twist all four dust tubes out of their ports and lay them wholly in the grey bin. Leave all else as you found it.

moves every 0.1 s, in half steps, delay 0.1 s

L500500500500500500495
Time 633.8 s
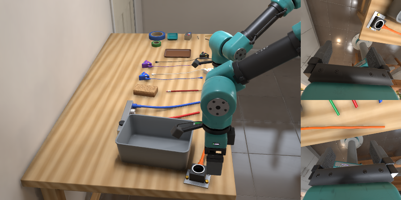C533 R559675533499600500515500599094 L533659414500600500515500599094

R509498514500502500500 L494504516501500501500
R524498536500504500500 L482510543504500501487
R541496562500506500500 L470516573507500501500
R553494581500508500500 L463520596508500500490
R562492592500510500500 L459522609510498501500
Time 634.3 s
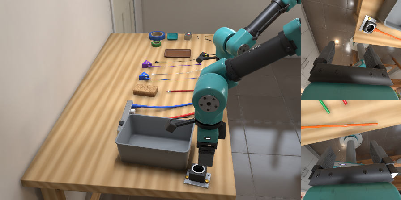C533 R566675543499600500519500598094 L528662425500600504515496599076

R566494597500510500500 L455524614511498502489
R563494594500510500500 L455524614511500502500
R559494590500510500500 L455526616511500502490
R551494577501508499500 L454526618511498502500
R538496557 L454524618511498502494
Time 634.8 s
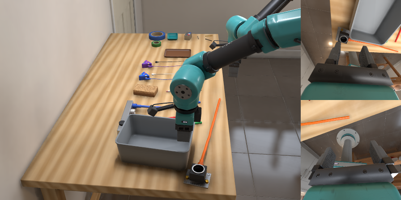C533 R583673569499600500528500596094 L515669457498599514514487598052

R522498532500502500500 L454524618511498502500
R508498512500502500500 L455524616511500502496
L454526618511500502500
L454524615513498504500
L454524618513498504500
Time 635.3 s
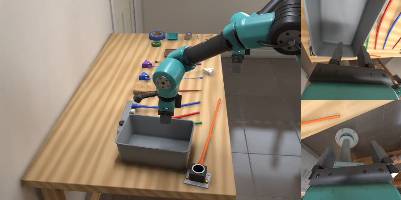C533 R587672575499600500530500595094 L503675489497597523513477596042

L454524618511498502500
L452524616511500502500
L454524615511500502500
L454524615511498502500
L454526615513498504500
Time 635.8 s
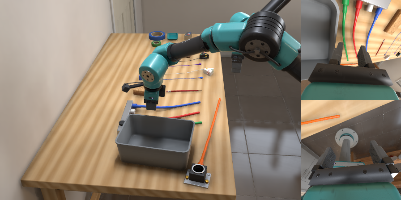C533 R587672575499600500530500595094 L490682522495594533513468594042

L456536609513498504500
L464550598511500502500
L474558572509500502500
L485554543509498502500
L494534519
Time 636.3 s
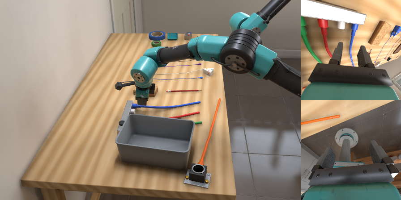C533 R587672575499600500530500595094 L481694547493591542512459591042

L496516504
hold
hold
L500502503500500500491
L498518511
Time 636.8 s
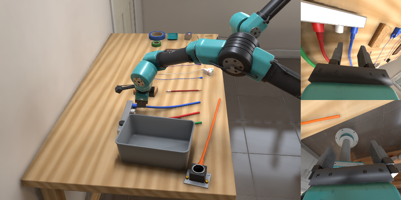C533 R587672575499600500530500595094 L481698548492590543512458590042

L497534521500500500488
L497542524
L497540524
L497538521
L495532517
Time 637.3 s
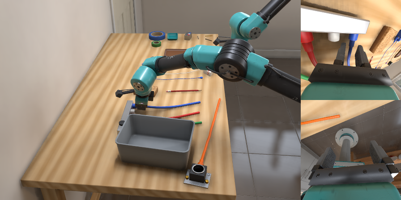C533 R587672575499600500530500595094 L480707554492590543512458590029

L498518509
hold
hold
L500500500500500500472
hold
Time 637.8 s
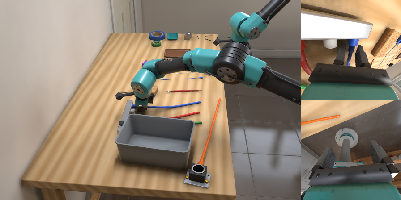C533 R587672575499600500530500595094 L480711556492590543512458590029

hold
hold
hold
hold
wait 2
L499500499485500502500
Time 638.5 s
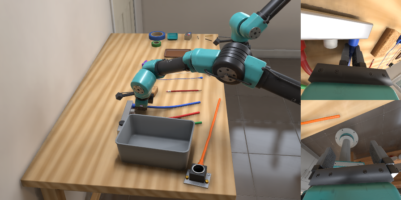C533 R587672575499600500530500595094 L480711556492590543512458590013

L500500497469500504500
L500500497465500506500
L501500499463502507500
R500500500 L504500498465502506500
L506500497463500504500
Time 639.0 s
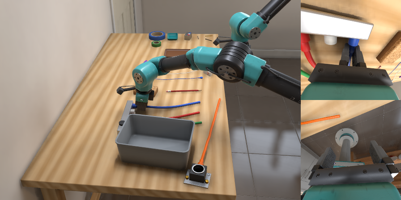C533 R587672575499600500530500595094 L479711555488598516513485598012

L508500497462500506500
L511498497463500504500
L514498497463500504500
L514498497466500504500
L518498498479502502500
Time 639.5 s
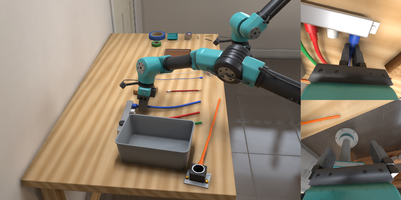C533 R587672575499600500530500595094 L481711554483597483512520597012

L521498498
L523498499
L520500496
L513502498
hold
